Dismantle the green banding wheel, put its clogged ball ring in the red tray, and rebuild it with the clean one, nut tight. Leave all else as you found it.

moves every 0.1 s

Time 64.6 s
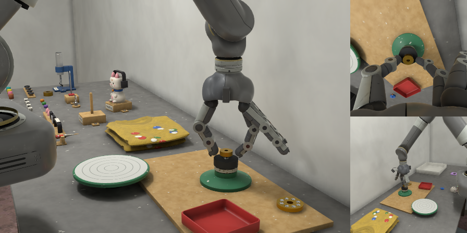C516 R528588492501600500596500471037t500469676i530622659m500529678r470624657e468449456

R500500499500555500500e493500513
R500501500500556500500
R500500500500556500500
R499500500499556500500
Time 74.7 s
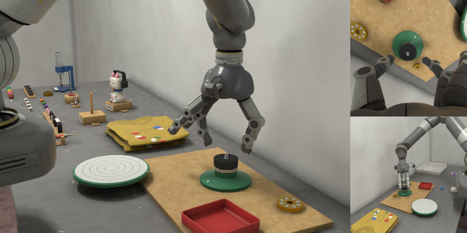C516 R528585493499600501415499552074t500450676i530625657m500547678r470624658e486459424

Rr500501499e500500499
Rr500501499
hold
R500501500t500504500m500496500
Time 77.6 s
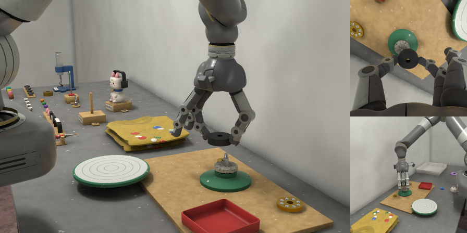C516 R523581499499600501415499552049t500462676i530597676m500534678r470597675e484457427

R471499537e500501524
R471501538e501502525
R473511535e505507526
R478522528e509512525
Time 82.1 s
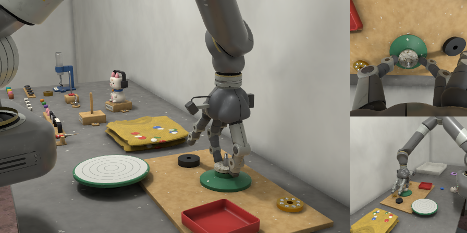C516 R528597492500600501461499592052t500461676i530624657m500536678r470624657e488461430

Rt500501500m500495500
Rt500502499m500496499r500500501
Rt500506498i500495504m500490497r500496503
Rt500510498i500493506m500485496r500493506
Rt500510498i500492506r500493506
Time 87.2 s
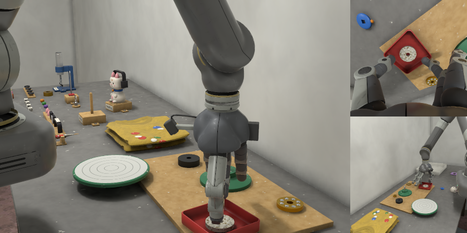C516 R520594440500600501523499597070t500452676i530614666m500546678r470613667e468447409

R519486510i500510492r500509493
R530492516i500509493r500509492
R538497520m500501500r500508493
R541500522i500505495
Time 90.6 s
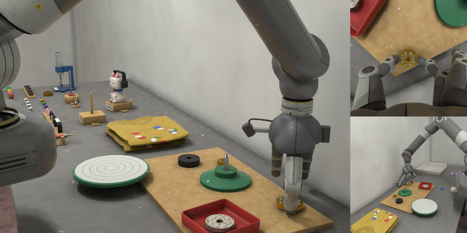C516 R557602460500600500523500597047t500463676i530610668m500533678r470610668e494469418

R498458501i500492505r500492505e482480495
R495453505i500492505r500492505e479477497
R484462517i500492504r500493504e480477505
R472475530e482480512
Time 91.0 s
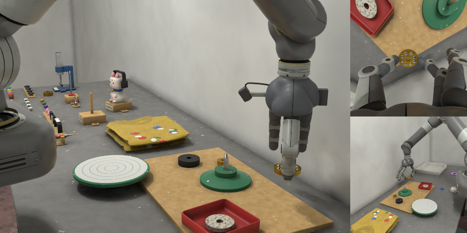C516 R555585462500600501523499597047t500463676i530602673m500533678r470602674e485459418

R466489538e486485517
R464497540i500497501r500498501e489489519
R466500537e491492517
R468500533e493493516
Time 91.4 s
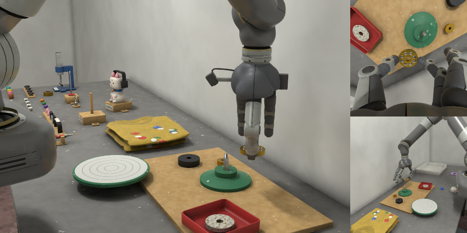C516 R540581479500600500523500597047t500463676i530596676m500533678r470598675e480454426

R472499529e494494514
R477501525e496497512
R485507516e501502509
R493512508e505504505
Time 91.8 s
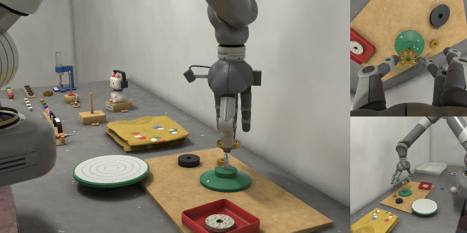C516 R529582491500600500523500597047t500463676i530595676m500533678r470597676e479452432

R497509503
hold
hold
hold
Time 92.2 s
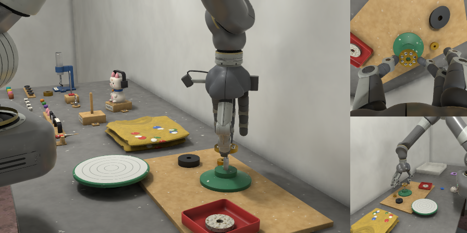C516 R528585492500600500523500597047t500463676i530595676m500533678r470597676e480453433

hold
R500502500
R500504500
R500506500
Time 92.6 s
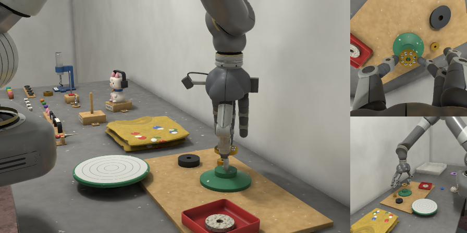C516 R528586492500600501523500597047t500463676i530595676m500533678r470597676e480454433

R500505500
R500505500
R501505500
R501505500
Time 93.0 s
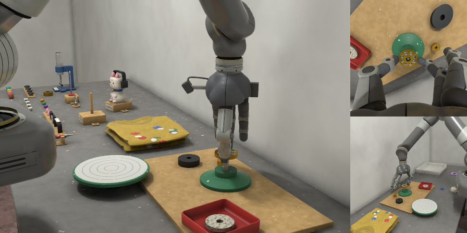C516 R528589492500600501523500597047t500463676i530595676m500533678r470597676e482455433

R500505500
R499505500
R500505500
R500505500
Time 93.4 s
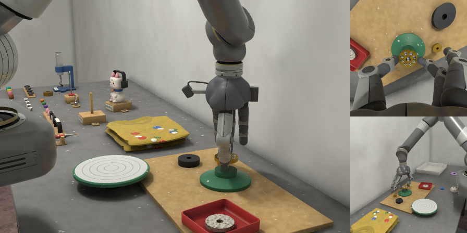C516 R528591492500600501523500597047t500463676i530595676m500533678r470597676e483456434

R500505500
R500505500
R500505500
R500505500
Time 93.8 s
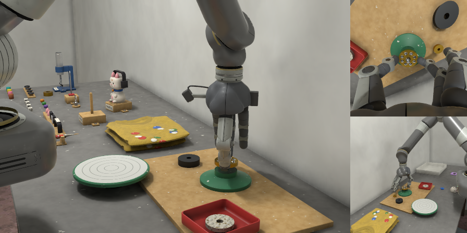C516 R528594492500600501523500597047t500463676i530595676m500533678r470597676e484457434

R500505500
R500505500
R500505499
R500505499
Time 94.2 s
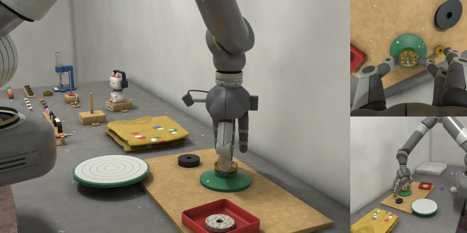C516 R528596492500600501523500597047t500463676i530595676m500533678r470597676e485458435

R500503500
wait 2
Rt500506499m500491498
Rt500501500m500498500
R500498500t500499500m500501500
R500495500t500497500m500502500
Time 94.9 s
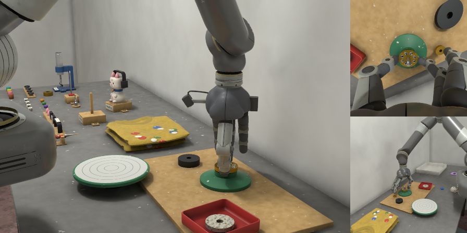C516 R528596492500600501523500597050t500462676i530595676m500535678r470597676e485458435

R500490500t500496500m500503500
R500484500t500494500i500505497m500507500r500505497
R500480500t500489500i500516491m500513500r500515491
R498478502t500491500i500517491m500511500r500516490
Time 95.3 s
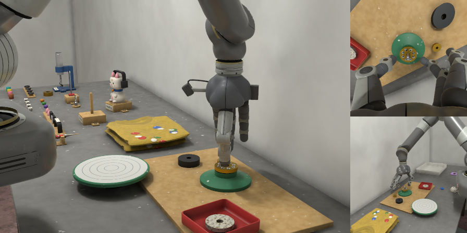C516 R528588492500600501523499597066t500454676i530604671m500544678r470606671e482455434

R491480511i500521487r500516489
R483486521i500515489r500514489
R475493533i500510492r500511492e494497515
R470498540i500504496r500507494e497500520
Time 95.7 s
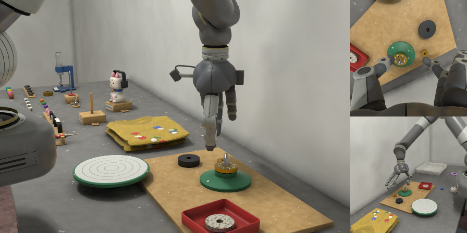C516 R520583504500600501523499597074t500450676i530620661m500548678r470623659e478452437

R468501541i500505496e498502523
R470505538r500501499
R477515529
R486524518
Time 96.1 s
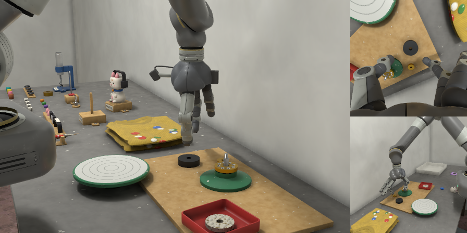C516 R508588518500600500523500597074t500450676i530624657m500548678r470624657e478454448

R494527508
R498523502
R499513500
R500504499
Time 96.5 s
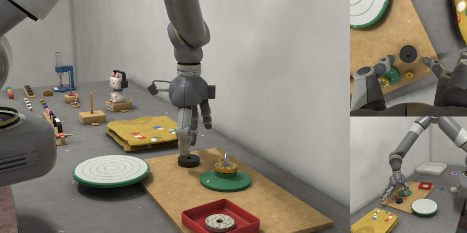C516 R507596520500600500523500597074t500450676i530625657m500548678r470624657e482459453

R500500499
hold
R500501500t500504500m500496500
R500506500t500505500m500495500
R501511500t500505500m500495500
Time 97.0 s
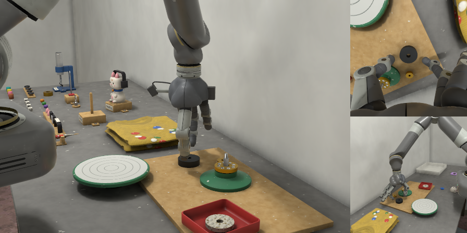C516 R507597520500600500523500597070t500452676i530625657m500545678r470624657e482459453

R501514501t500505500m500495500
R500514501t500505500m500495500
R500511500t500505500m500495500
R500507499t500505500m500495500
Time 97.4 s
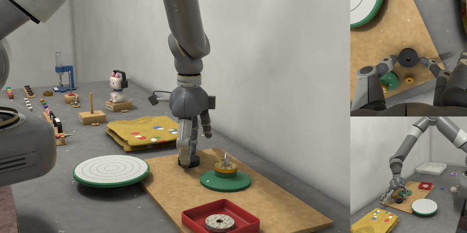C516 R507603520500600500523500597059t500458676i530625657m500540678r470624657e485462455

R500504500t500505500m500495500
Rt500505500m500495500
Rt500505500m500495500
Rt500502499i500499500m500496499
Rt500505499i500497503m500490498r500495504
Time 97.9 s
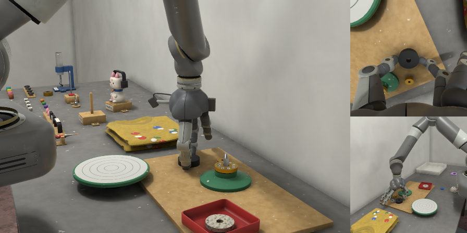C516 R508604520500600501523499597052t500461676i530624657m500537679r470624657e485463456

Rt500509498i500493506m500484496r500493506
Rt500510498i500492506r500492506
Rt500511498i500491507m500484496r500492506
Ri500493506r500492506
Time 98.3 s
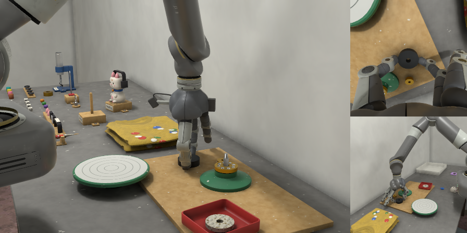C516 R507604520500600500523500597050t500462676i530613667m500535678r470616664e485463456

Ri500496502r500492505
R500498500i500498501r500492505
R500487500i500496502r500492505
R500475500i500493504r500492505
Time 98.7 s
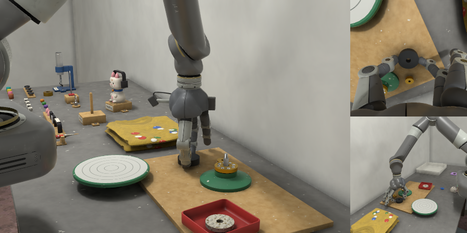C516 R507603520500600500523500597050t500462676i530608670m500535678r470608669e484462455

R500464499r500492505e488483485
R502459496i500494503r500491504e486481482
R510462487i500495502e486482479
R519470477e490486476
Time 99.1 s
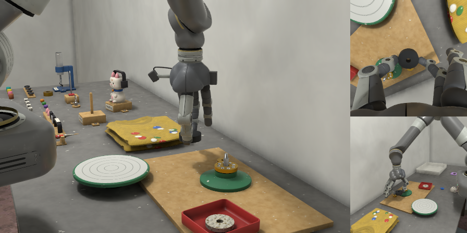C516 R509585517500600501523499597050t500462676i530600674m500535678r470596675e478453447

R525483468i500495502r500498501e496492476
R528495464e501497478
R526500466e503500481
R524501469e503501483
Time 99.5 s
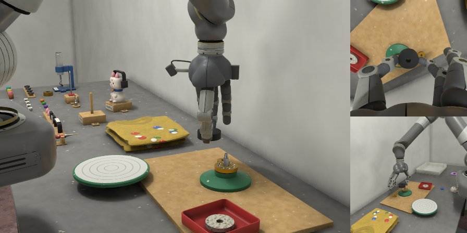C516 R520581503500600501523499597050t500462676i530595676m500535678r470594676e477451437

R520501473e503501486
R517502478
R511507487
R505512493
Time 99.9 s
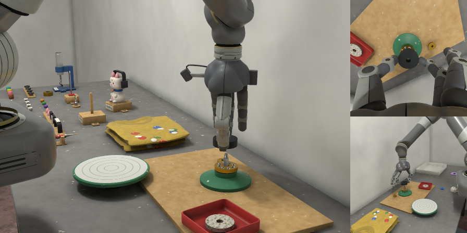C516 R527582493500600501523499597050t500462676i530595676m500535678r470594676e479452432

R502509497
hold
hold
hold
hold
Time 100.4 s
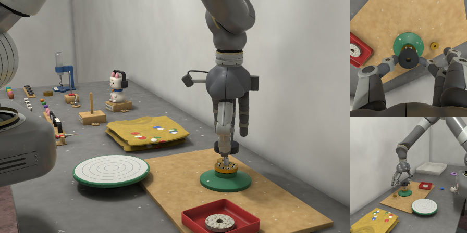C516 R528585492500600501523499597050t500462676i530595676m500535678r470594676e480453432

R499501500
R499503501
R500505501
R500506500
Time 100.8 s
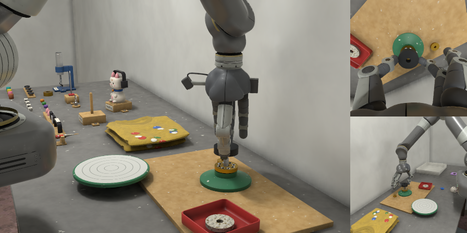C516 R528586492500600501523500597050t500462676i530595676m500535678r470594676e480454433

R500505500
R500505500
R500505500
R500506499
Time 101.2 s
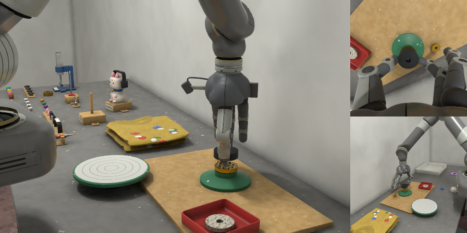C516 R528589493500600501523500597050t500462676i530595676m500535678r470594676e482455433

R500505499
R500505500
R500505501
R500505500
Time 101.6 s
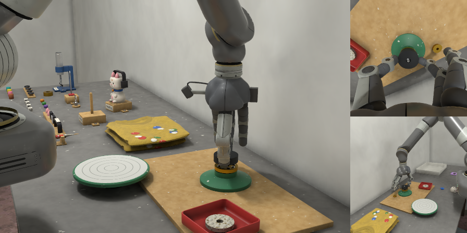C516 R528591492500600501523500597050t500462676i530595676m500535678r470594676e483456434

R500505500
R499505500
R499505500
hold
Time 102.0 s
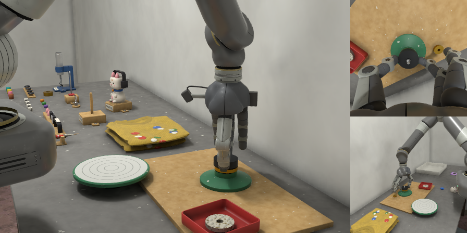C516 R528594492500600500523500597050t500462676i530595676m500535678r470594676e484457434

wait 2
R500500500t500507499m500490498
R500499500t500502500m500498500
R500498500t500499500m500501500
R500495500t500498500m500502500
R500490500t500496500m500503500
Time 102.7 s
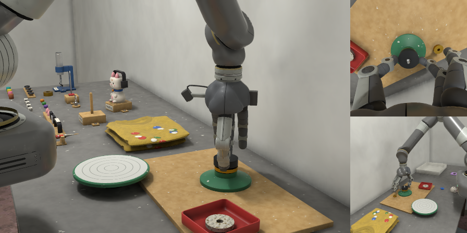C516 R528593492500600501523500597053t500460676i530595676m500537678r470594676e483456434

R500486500t500494500i500504498m500505500r500504498
R500484500i500515492m500506500r500515492
R500483502500499500500i500520488r500517491
R501484511500492500500i500519488r500516490
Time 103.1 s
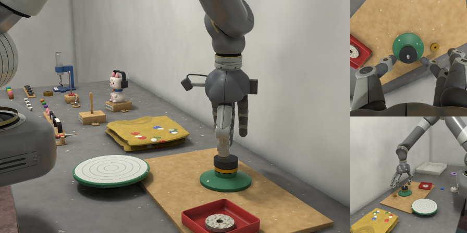C516 R528586493500600501522499598064t500455676i530607670m500542678r470606670e480453433

R501487520500483500500i500515489r500515490
R501494527500474500500i500510493r500512491
R502498530500466500500i500507495r500509493e515514507
R501500530500463500500r500505495e517516507
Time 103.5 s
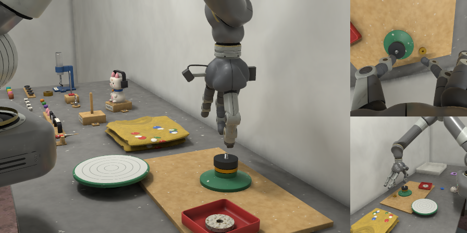C516 R528582504500600501484499599065t500455676i530624658m500543678r470621660e483457436

R501502527500463500500i500501499r500503497e515516508
R501507524500462500500i500501499r500502498e515517510
R501514522500463499500i500502498e516519510
R501521515500466499500
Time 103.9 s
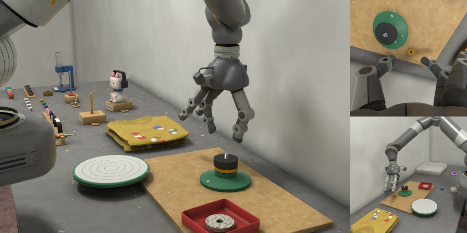C516 R529584513499600500437500578065t500455676i530623659m500543678r470624657e491464440

R500525508500470500500
R500524502501480500500i500503497
R501520500501491500500
R500511499
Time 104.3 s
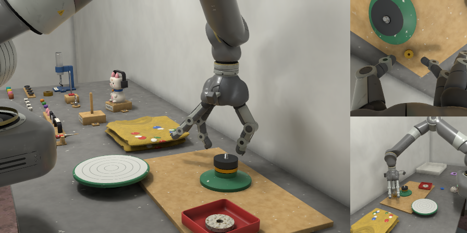C516 R529596517499600500413499549065t500455676i530623659m500543678r470624657e496472442

hold
hold
hold
R499506501t500504500i500502498m500496500
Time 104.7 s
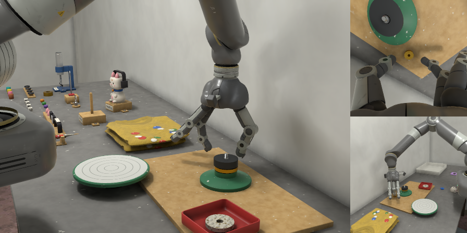C516 R529596517499600500413499549065t500455676i530623659m500543678r470624657e496472442

R498512501t500505500m500495500
R499514501t500505500m500495500
R500513500t500505500m500495500
R500510500t500505500m500495500
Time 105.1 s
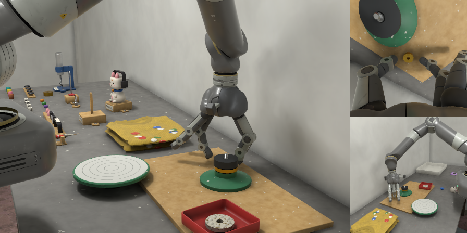C516 R529601517499600500413499549057t500459676i530622660m500539678r470624657e498475443

R500507500t500505500m500494500
Rt500506500m500494500
R500501500t500506500m500494500
Rt500506500m500494500
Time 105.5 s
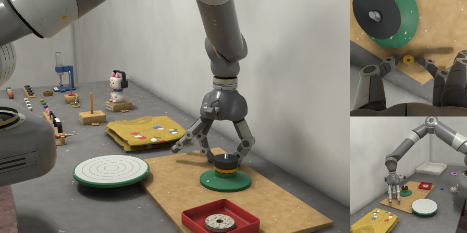C516 R529604517499600500413499549043t500465676i530621660m500531678r470624657e498476444

Rt500506500m500494500
Rt500506500m500494500
Rt500506500m500494500
Rt500506500m500494500
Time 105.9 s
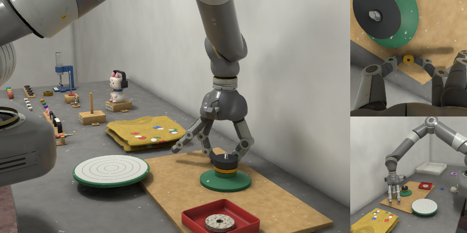C516 R529604517500600500413500549031t500471676i530621660m500524678r470624657e498476444

Rt500506500m500494500
Rt500506500m500498500
Rt500503499m500495498r500500501
Rt500506498i500500499m500489496r500497503
Rt500509496i500496504m500483493r500493506
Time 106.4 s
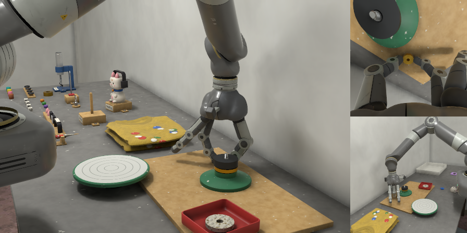C516 R529604517500600500413500549025t500473676i530621660m500522678r470624657e498475444

Rt500510496i500493506m500484494r500493506
Rt500511496i500493505r500492506
R499498500i500493505r500492506
R499486500i500493505r500492506
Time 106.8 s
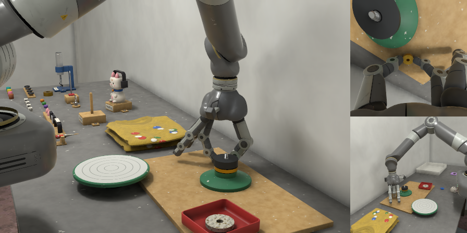C516 R529604517499600500413499549024t500474676i530613667m500521678r470616664e498475444

R500472499500498500500i500493505r500492505
R500459498500492500500r500492505e489481487
R500454495500485500500i500498501r500492505e488480483
R500463485500474500500i500501499r500492505
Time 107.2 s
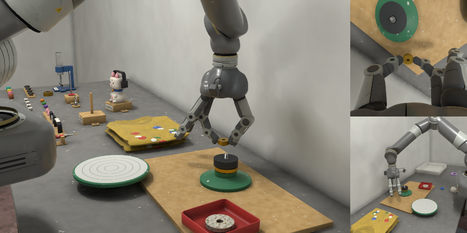C516 R529587516500600501407500538024t500474676i530606672m500521678r470605671e493467439

R499476474500464500500r500492504
R499488467499461500500i500498501r500495502
R499496465499461500500
R499500466500466501500i500496502r500496501
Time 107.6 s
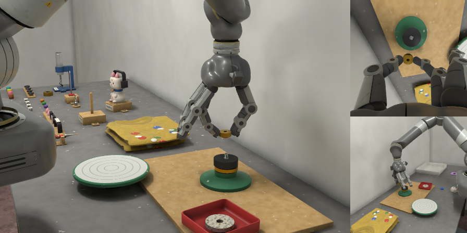C516 R528581503500600500402500481024t500474676i530605672m500521678r470598675e489462426

R499502468500474501500e497499472
R499507478500485500500i500497502e500503482
R499512488i500496502
R499509496
